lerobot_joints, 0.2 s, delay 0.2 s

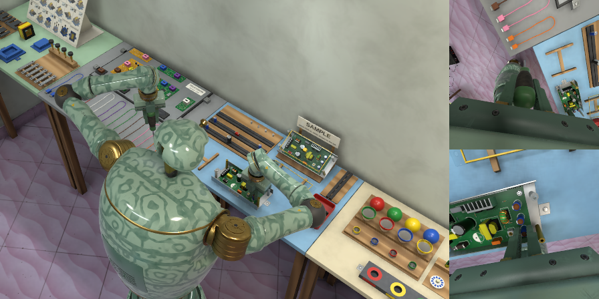R joints 83 25 -90 103 -139 105 -134, 450 -69 39, 0 1 -100, 1 -100 -1, 12. L joints 153 83 -122 131 154 -128 146, 338 357 257, 0 -1 -100, 79 -61 0, 29. Torso joints 277. Base. Camera -539 -695 1602, 52 41 -75, 64 -77 2
{"right_j1.pos": 83.3, "right_j2.pos": 24.9, "right_j3.pos": -89.8, "right_j4.pos": 103.2, "right_j5.pos": -139.3, "right_j6.pos": 104.6, "right_j7.pos": -134.4, "right_grip.pos": 11, "left_j1.pos": 153.4, "left_j2.pos": 83.3, "left_j3.pos": -121.9, "left_j4.pos": 131.2, "left_j5.pos": 154.3, "left_j6.pos": -127.5, "left_j7.pos": 145.9, "left_grip.pos": 26, "t1.pos": 277.1, "forward.pos": 0.0, "left.pos": 0.0, "turn_left.pos": 0.0}

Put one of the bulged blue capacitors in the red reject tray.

{"right_j1.pos": 87.0, "right_j2.pos": 25.3, "right_j3.pos": -89.0, "right_j4.pos": 104.9, "right_j5.pos": -136.9, "right_j6.pos": 107.3, "right_j7.pos": -134.9, "right_grip.pos": 0, "left_j1.pos": 153.4, "left_j2.pos": 83.3, "left_j3.pos": -121.9, "left_j4.pos": 131.2, "left_j5.pos": 154.3, "left_j6.pos": -127.5, "left_j7.pos": 145.8, "left_grip.pos": 17, "t1.pos": 277.2, "forward.pos": 0.0, "left.pos": 0.0, "turn_left.pos": 0.0}
